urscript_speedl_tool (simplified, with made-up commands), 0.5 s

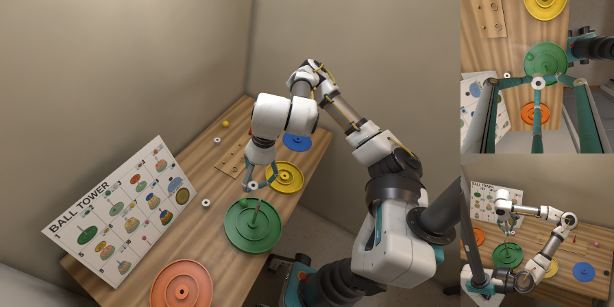R 103 622 403, -1 100 0, 39 0 -92, 26, tips 0 -17 198, 18 11 199, -17 10 199. Base. Camera 862, 4 76 65, 100 -5 0

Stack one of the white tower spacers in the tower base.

speedl(in_tool([0.015, 0.048, -0.003, 0.00, 0.00, 0.00]), a=5)
rq_move(239)
set_thumb([0.000, 0.000, 0.000])
set_index([-0.001, 0.002, 0.000])
set_middle([0.001, 0.003, 0.000])
set_base([0.000, 0.000, 0.000])
